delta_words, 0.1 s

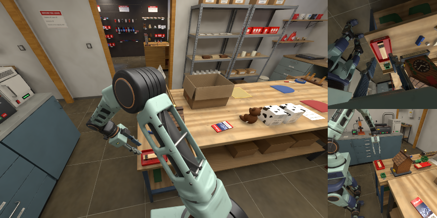R -153 593 380, 49 87 9, -17 -1 99, 46. Base. Camera 738, 0 62 78, 100 0 0

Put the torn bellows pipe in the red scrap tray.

done
